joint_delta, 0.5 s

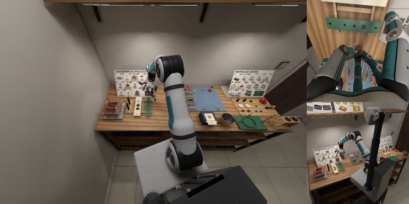R joints 7 44 85 3 55 62, 656 -59 1043, -6 5 -100, 33 -94 -7, 4, tips 0 -9 146, 89 -29 145, 6 8 146, -6 8 146, -90 -29 145. Torso joints 821. Base. Camera 14 160 1761, 58 -22 -79, -35 -94 0

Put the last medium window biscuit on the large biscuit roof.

R380537436542537762496t500518488i500499500m490487489r510487489l500500500 B500500500
